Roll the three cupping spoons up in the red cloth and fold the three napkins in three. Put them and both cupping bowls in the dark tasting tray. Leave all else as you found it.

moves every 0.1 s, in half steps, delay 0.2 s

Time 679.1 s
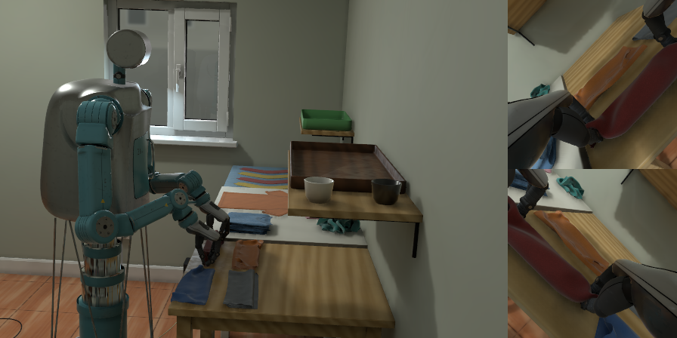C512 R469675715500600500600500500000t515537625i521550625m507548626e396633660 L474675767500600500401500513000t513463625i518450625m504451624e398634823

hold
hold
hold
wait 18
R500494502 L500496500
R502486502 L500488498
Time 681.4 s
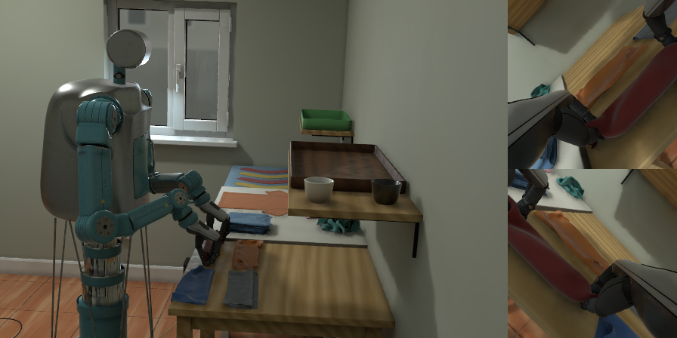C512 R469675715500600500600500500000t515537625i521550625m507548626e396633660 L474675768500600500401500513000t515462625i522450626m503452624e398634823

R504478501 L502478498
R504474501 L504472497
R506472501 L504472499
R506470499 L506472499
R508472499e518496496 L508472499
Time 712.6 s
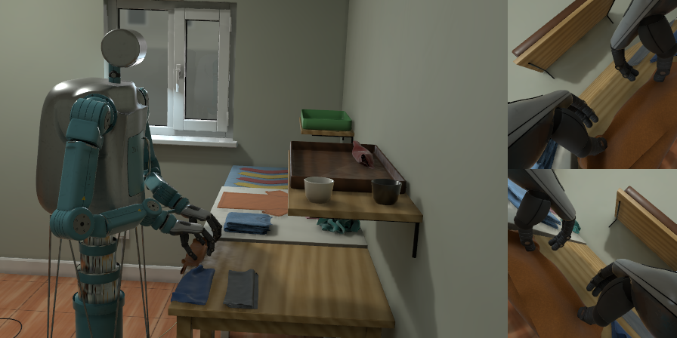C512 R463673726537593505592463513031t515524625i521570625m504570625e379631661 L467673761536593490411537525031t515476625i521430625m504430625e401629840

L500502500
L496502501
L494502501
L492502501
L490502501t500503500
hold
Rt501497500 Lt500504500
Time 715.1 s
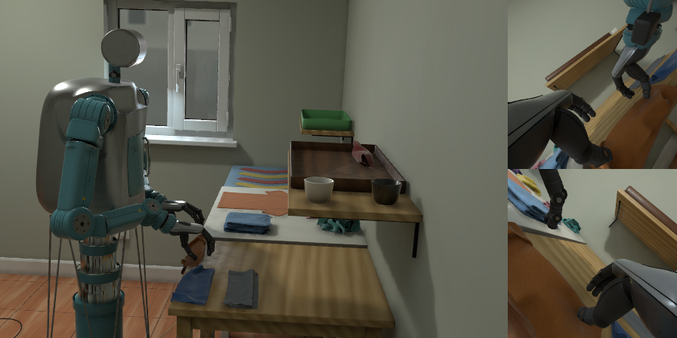C512 R463673726537593505592463513032t515523624i521570625m504570625e379631661 L451664763557578476427562529062t515492624i521415625m504415625e387623850

L483542506491504479500
L492544501491502481500
L504546497494498483500
Rt500498500 L514542496494496487500
L521528493497494492500
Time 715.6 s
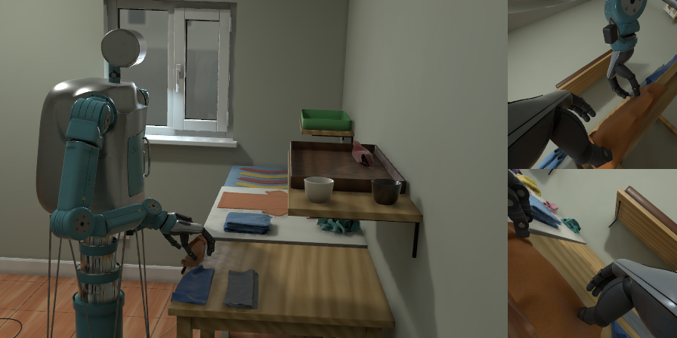C512 R463673726537593505592463513032t515523624i521570625m504570625e379631661 L445674764571562468443578525062t515492624i521415625m504415625e386625848

L525514492497492496500
Rt500498501 L527506492500490500500
L525504494500492500500
L523502495500494500500
L520500495
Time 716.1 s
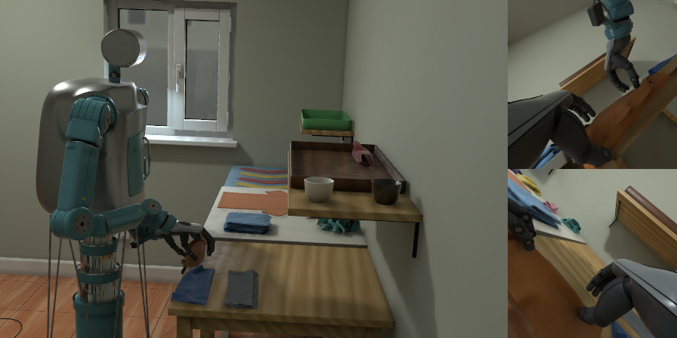C512 R463673726537593505592463513032t515524624i521570625m504570625e379631661 L452680762577557471446582520062t515492624i521415625m504415625e388629839

L512500496
L504500499500498500500
hold
Rt500497500
hold
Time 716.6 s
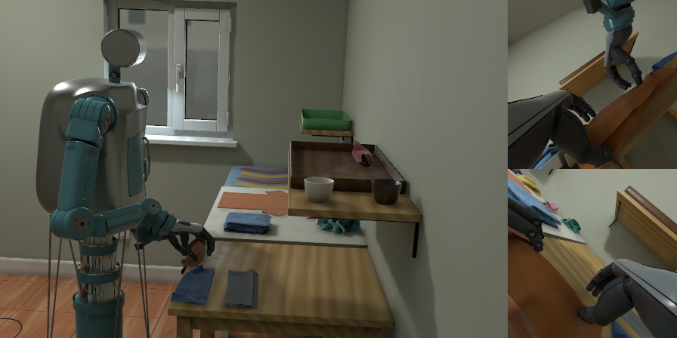C512 R463673726537593505592463513031t515524625i521570625m504570625e379631661 L455680762578557473446582518062t515492624i521415625m504415625e390630837

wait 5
L498502498t500505500i500494500m500495500
L495504497499502496500t500506500i500493500m500494500
L494506497497502492500
L496510499496502488500
L496512499496502488500
L500512500497504490500
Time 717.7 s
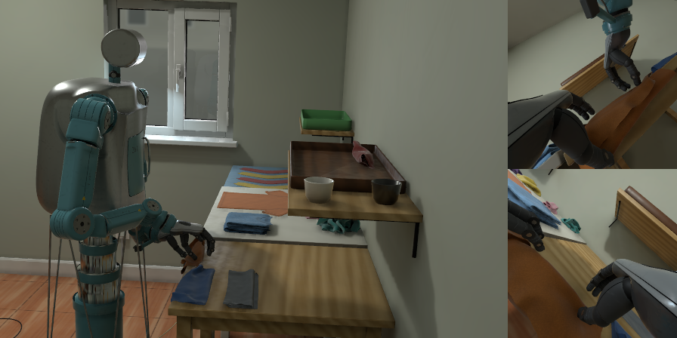C512 R463673726537593505592463513032t515524624i521570625m504570625e379631661 L454680761580554472449584517074t515497624i521408625m504409625e390631835

L502512502497502490500
Rt500498500 L506510501497502490500
L506508499497502490500
L510504501
L512502500497500496500
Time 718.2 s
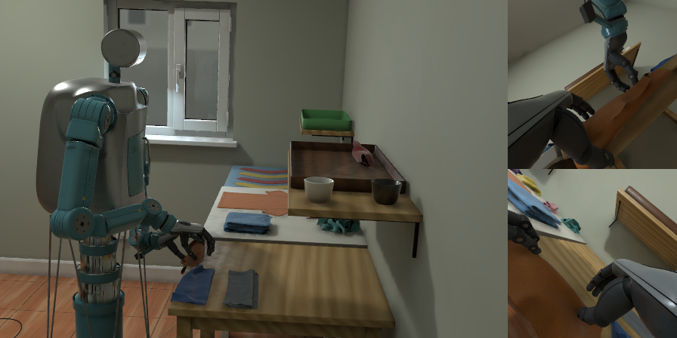C512 R463673726537593505592463513032t515524624i521570625m504570625e379631661 L454683761584545468458589516074t515498624i521408625m504409625e392633831

L512502500
L512500498500500498500
L512500500500500498500
L510498501
L506494499500500498500
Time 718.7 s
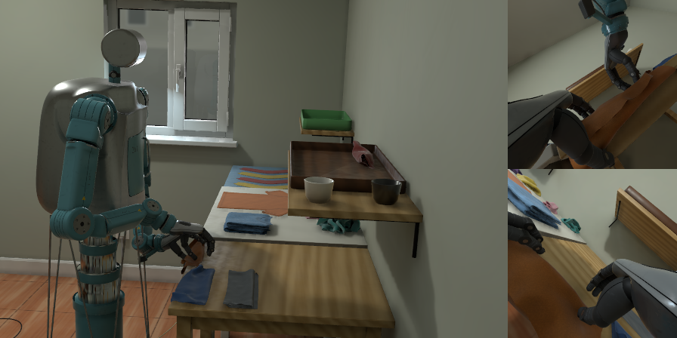C512 R463673726537593505592463513032t515524624i521570625m504570625e379631661 L457683761585542467461591515074t515498624i521408625m504409625e395633828

L504490499
L502488500
L500490500
hold
hold
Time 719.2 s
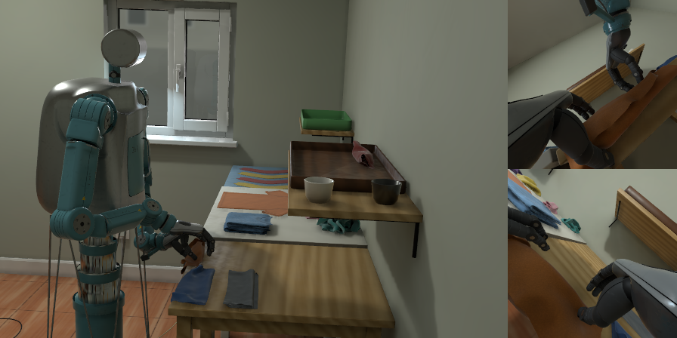C512 R463673726537593505592463513032t515524624i521570625m504570625e379631661 L459681761585540467462592514074t515498624i521408625m504409625e396633829

L500500500
L496498501
L494494501500500502500
Rt501498501 L490492499
L488490500500500502500
L486490502500500502500
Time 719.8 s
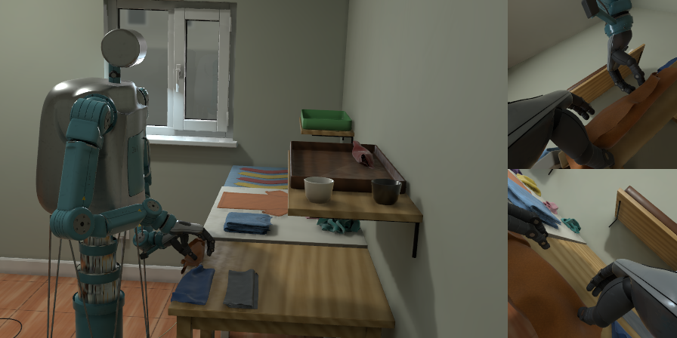C512 R463673726537593505592463513032t515524624i521570625m504570625e379631661 L458680761585541467462591514074t515498624i521408625m504409625e395633830

L488488502501498504500
L488488500
Rt501497500 L488488500503498504500
L490486501503498504500
L494484501501498504500
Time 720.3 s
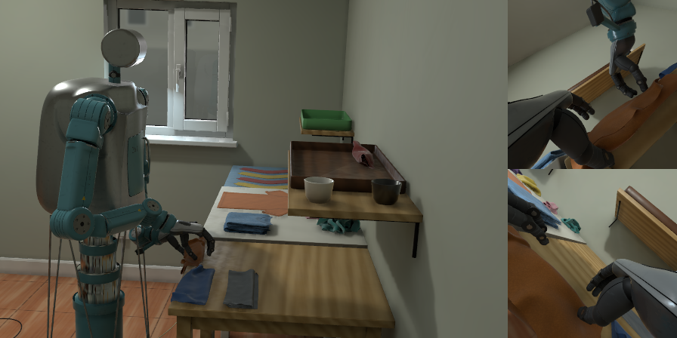C512 R463673726537593505592463513031t515524625i521570625m504570625e379631661 L455677761584543468459590514074t515498624i521408625m504409625e392632833

L498484500501498504500
L498486500503498504500
L498488500503498504500
L498492498
L500496498
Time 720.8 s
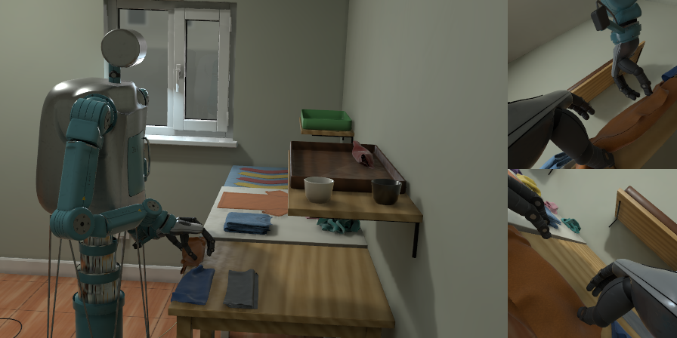C512 R463673726537593505592463513032t515524624i521570625m504570625e379631661 L453674762583547471456588515074t515498624i521408625m504409625e390630837

hold
hold
L500500502t500496500i500503500m500503500
Rt500498500 L498502502500498502500t500494500i500505500m500505500
Li500505500m500505500
L498504500t500495500i500505500m500505500
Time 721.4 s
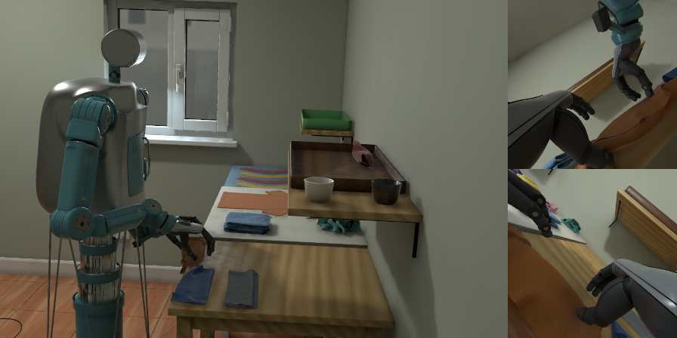C512 R463673726537593505592463513032t515524624i521570625m504570625e379631661 L453673762583548471455588516071t515496624i521410625m504410625e389630838

Rt500498501 Lt500495500i500505500m500505500
L498502500t500495500i500505500m500505500
L498502500500500502500t500495500i500505500m500505500
L496504501t500496500i500505500m500505500
Lt500496500i500505500m500505500
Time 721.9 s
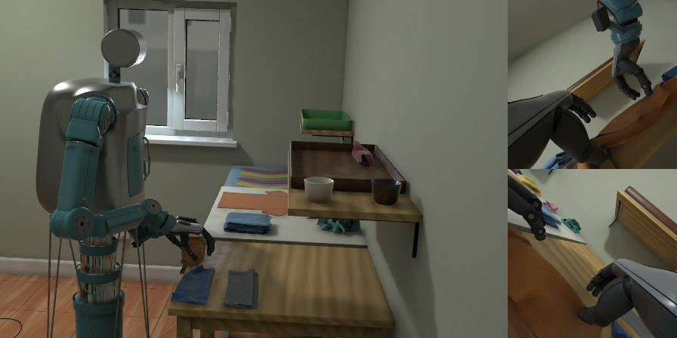C512 R463673726537593505592463513031t515524625i521570625m504570625e379631661 L452673762583549472454587515055t515488624i521418625m504418625e389630837

L498502500t500496500i500505500m500504500
L498502500t500496500i500505500m500504500
L498504500500500502500t500496500i500505500m500504500
L498504500t500496500i500505500m500504500
L498502502t500496500i500505500m500504500
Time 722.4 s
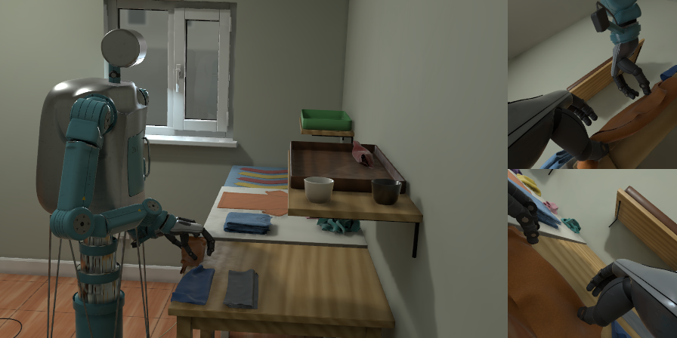C512 R463673726537593505592463513031t515524625i521570625m504570625e379631661 L452674762582550472453587515042t515482624i521426625m504425625e388630837

L498502502t500496500i500505500m500504500
L498502500t500496500i500505500m500504500
L498504500500498502500t500496500i500505500m500504500
Lt500496500i500505500m500504500
L498502500t500495500i500505500m500504500
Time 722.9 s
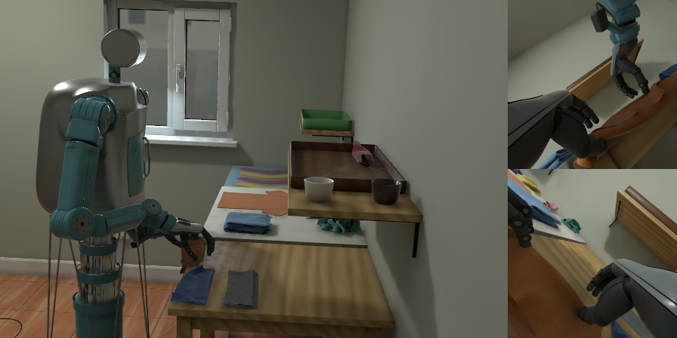C512 R463673726537593505592463513031t515524625i521570625m504570625e379631661 L451675762582550472452586516029t515477624i521434625m504432625e388630837

Rt500497500 L498502500t500495500i500506500m500504500
L496504501500500502500t500495500i500506500m500504500
Lt500495500i500506500m500504500
L498502502t500495500i500506500m500504500
L498502502t500495500i500506500m500504500
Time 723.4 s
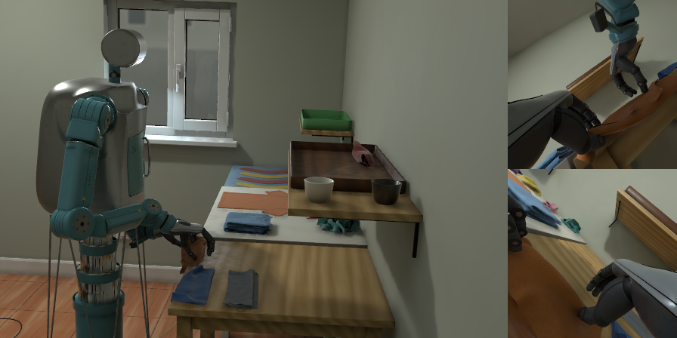C512 R463673726537593505592463513032t515524624i521570625m504570625e379631661 L450676762581552473451586515015t515470624i521442626m504438625e387630837

L498504500502500502500t500495500i500506499m500504500
L498504500t500495500i500507498m500504500
Lt500495500m500505500
L498502502t500494500m500505500
Lt500493499m500505500
